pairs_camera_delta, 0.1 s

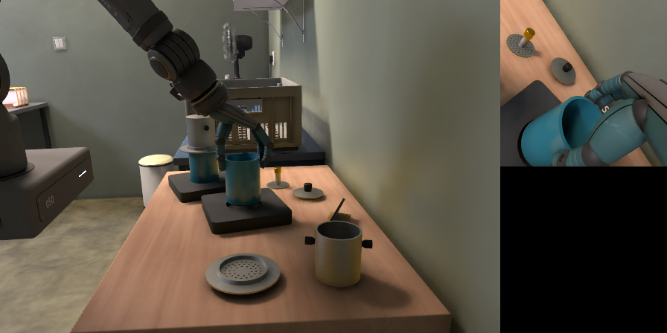R -14 -7 701, 4 96 27, 95 -11 28, 56, tips 13 5 104, 17 73 105, 3 74 105. Base. Camera 282, -3 -96 -27

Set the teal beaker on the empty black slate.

position x=-1 y=+6 z=+1 rotation rx=+0.1 ry=+0.0 rz=-0.1 grip=-15 thumb thumb_x=+0 thumb_y=+15 thumb_z=+0 index index_x=-1 index_y=-10 index_z=+0 middle middle_x=+1 middle_y=-5 middle_z=+0 | base forward=+0 left=+0 turn_left=+0.0
